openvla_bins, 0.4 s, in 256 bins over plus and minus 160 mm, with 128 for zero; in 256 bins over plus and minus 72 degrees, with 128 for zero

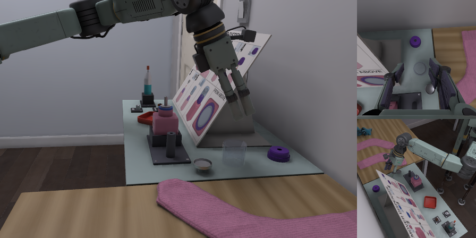R 126 -30 632, 40 85 33, 12 31 -94, 60. Camera 293, 4 -95 -31

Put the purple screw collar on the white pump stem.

191 152 146 128 121 132 127
